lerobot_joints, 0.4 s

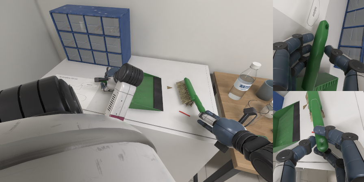R joints 75 14 101 100 49 38 -36, 553 203 848, 26 83 -50, 62 -54 -57, 16, tips 0 -12 144, 23 1 141, 0 22 147, -23 -4 142. L joints 16 8 -146 131 -45 105 19, 321 605 839, -17 79 -59, 30 61 73, 21, tips 0 19 144, 23 -18 146, 0 -19 146, -23 -12 146. Torso joints 130. Camera 182 71 1272, 36 63 -69, 86 -50 0
{"right_j1.pos": 74.7, "right_j2.pos": 14.2, "right_j3.pos": 101.5, "right_j4.pos": 99.8, "right_j5.pos": 49.3, "right_j6.pos": 38.3, "right_j7.pos": -35.7, "right_grip.pos": 13, "right_thumb_x.pos": 0.0, "right_thumb_y.pos": -11.6, "right_thumb_z.pos": 143.8, "right_index_x.pos": 23.0, "right_index_y.pos": 0.8, "right_index_z.pos": 141.4, "right_middle_x.pos": 0.0, "right_middle_y.pos": 21.9, "right_middle_z.pos": 147.2, "right_ring_x.pos": -23.0, "right_ring_y.pos": -4.3, "right_ring_z.pos": 141.9, "left_j1.pos": 16.1, "left_j2.pos": 7.5, "left_j3.pos": -146.4, "left_j4.pos": 131.4, "left_j5.pos": -45.4, "left_j6.pos": 105.3, "left_j7.pos": 19.4, "left_grip.pos": 17, "left_thumb_x.pos": 0.0, "left_thumb_y.pos": 19.5, "left_thumb_z.pos": 143.7, "left_index_x.pos": 23.0, "left_index_y.pos": -17.6, "left_index_z.pos": 145.8, "left_middle_x.pos": 0.0, "left_middle_y.pos": -19.2, "left_middle_z.pos": 145.5, "left_ring_x.pos": -23.0, "left_ring_y.pos": -11.5, "left_ring_z.pos": 145.6, "t1.pos": 130.3}

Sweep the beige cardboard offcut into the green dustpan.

{"right_j1.pos": 78.5, "right_j2.pos": 5.7, "right_j3.pos": 98.2, "right_j4.pos": 100.0, "right_j5.pos": 52.4, "right_j6.pos": 48.2, "right_j7.pos": -30.6, "right_grip.pos": 1, "right_thumb_x.pos": 0.0, "right_thumb_y.pos": 4.2, "right_thumb_z.pos": 136.9, "right_index_x.pos": 23.0, "right_index_y.pos": 3.1, "right_index_z.pos": 142.7, "right_middle_x.pos": 0.0, "right_middle_y.pos": -4.6, "right_middle_z.pos": 137.1, "right_ring_x.pos": -23.0, "right_ring_y.pos": -9.7, "right_ring_z.pos": 138.7, "left_j1.pos": 16.0, "left_j2.pos": 7.5, "left_j3.pos": -146.3, "left_j4.pos": 131.5, "left_j5.pos": -45.3, "left_j6.pos": 105.1, "left_j7.pos": 19.6, "left_grip.pos": 5, "left_thumb_x.pos": 0.0, "left_thumb_y.pos": 13.5, "left_thumb_z.pos": 141.3, "left_index_x.pos": 23.0, "left_index_y.pos": -15.4, "left_index_z.pos": 145.7, "left_middle_x.pos": 0.0, "left_middle_y.pos": -16.1, "left_middle_z.pos": 144.5, "left_ring_x.pos": -23.0, "left_ring_y.pos": -7.8, "left_ring_z.pos": 144.0, "t1.pos": 130.1}
